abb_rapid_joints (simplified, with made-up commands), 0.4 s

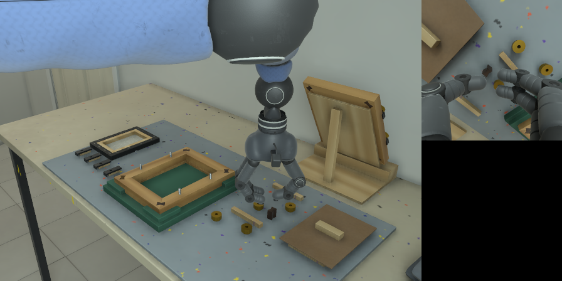R joints 96 49 -114 92 -71 3 -2, 802 -408 61, 1 0 -100, -69 72 0, 16, tips 0 -20 159, 15 18 160, -15 18 160. Torso joints 724. Base. Camera 154 -921 614, 61 66 -44, 73 -68 -1
MoveAbsJ [96.5,49.1,-113.6,91.7,-70.8,3.2,-1.6], v10, fine, tool0;
g_MoveTo 15.8;
Set_thumb [0.0,-20.1,158.6];
Set_index [15.2,18.2,160.3];
Set_middle [-15.2,18.3,160.5];
Set_torso [723.5];
Set_base [0.0,0.0,0.0];

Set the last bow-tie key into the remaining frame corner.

MoveAbsJ [95.7,49.6,-114.2,90.8,-69.8,2.9,2.5], v60, fine, tool0;
g_MoveTo 15.7;
Set_thumb [0.0,-20.0,158.6];
Set_index [15.2,18.1,160.4];
Set_middle [-15.2,18.4,160.4];
Set_torso [719.1];
Set_base [0.0,-0.1,0.0];
